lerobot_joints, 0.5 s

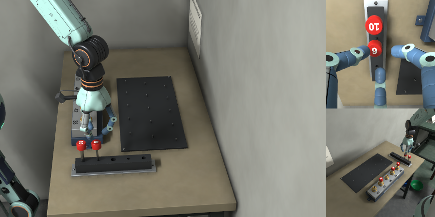R joints 12 27 102 2 45 -95, 475 -102 130, -1 1 -100, 14 99 0, 37, tips 0 -26 146, 23 13 146, -23 13 146. Torso joints 292. Base. Camera 1002 -1280 1028, -22 81 -54, 96 27 1
{"j1.pos": 12.0, "j2.pos": 27.1, "j3.pos": 102.0, "j4.pos": 2.3, "j5.pos": 44.9, "j6.pos": -95.5, "grip.pos": 26, "thumb_x.pos": 0.0, "thumb_y.pos": -26.3, "thumb_z.pos": 146.2, "index_x.pos": 22.9, "index_y.pos": 13.0, "index_z.pos": 146.4, "middle_x.pos": -22.9, "middle_y.pos": 12.8, "middle_z.pos": 146.1, "t1.pos": 291.5, "forward.pos": 0.0, "left.pos": 0.0, "turn_left.pos": 0.0}

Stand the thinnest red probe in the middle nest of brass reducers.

{"j1.pos": 12.8, "j2.pos": 28.7, "j3.pos": 101.1, "j4.pos": 2.1, "j5.pos": 43.6, "j6.pos": -96.2, "grip.pos": 26, "thumb_x.pos": 0.0, "thumb_y.pos": -26.3, "thumb_z.pos": 146.2, "index_x.pos": 22.5, "index_y.pos": 12.5, "index_z.pos": 146.3, "middle_x.pos": -22.4, "middle_y.pos": 12.8, "middle_z.pos": 146.1, "t1.pos": 291.5, "forward.pos": 0.0, "left.pos": 0.0, "turn_left.pos": 0.0}
